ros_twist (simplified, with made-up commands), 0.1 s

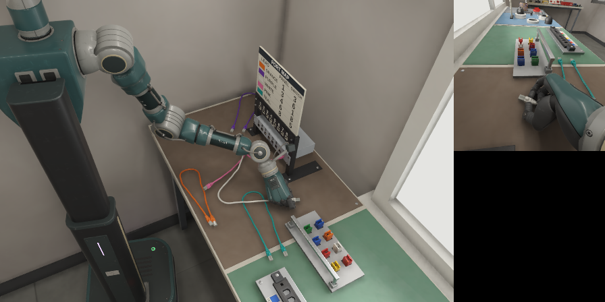R -109 -671 819, -4 -52 -85, -99 11 -2, 2, tips 18 35 106, 19 59 108, 6 45 63, -10 42 56, -22 42 51. Base. Camera -835 -306 1908, 67 -12 -73, -18 -98 0

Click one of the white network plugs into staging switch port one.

twist: {linear: {x: 0.000, y: -0.007, z: 0.073}, angular: {x: 0.00, y: 0.00, z: 0.00}}
gripper: {position: 0.000}
thumb: {thumb_x: 0.009, thumb_y: -0.009, thumb_z: 0.021}
index: {index_x: 0.001, index_y: 0.012, index_z: 0.012}
middle: {middle_x: 0.000, middle_y: 0.000, middle_z: 0.000}
ring: {ring_x: -0.001, ring_y: 0.011, ring_z: -0.013}
little: {little_x: 0.000, little_y: 0.000, little_z: 0.000}
cmd_vel: {linear: {x: 0.000, y: 0.000}, angular: {z: 0.00}}
